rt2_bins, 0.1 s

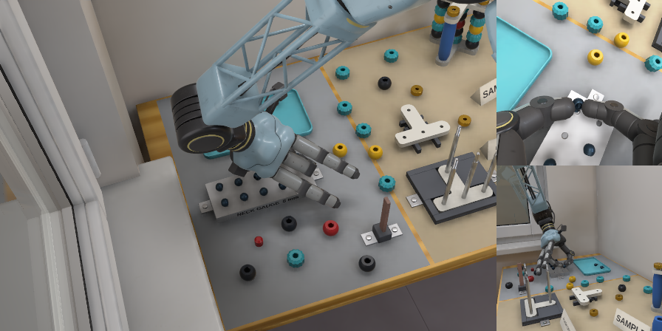R 657 301 820, 24 -57 -79, -85 -51 12, 8, tips 0 -18 158, 30 115 165, 0 13 160, -30 110 167. Base. Camera -47 462 1715, 62 -6 -78, -19 -98 -8

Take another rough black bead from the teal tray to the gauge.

0 128 128 128 128 127 130 255 128 128 128 128 128 128 128 128 128 128 128 128 128 128 128
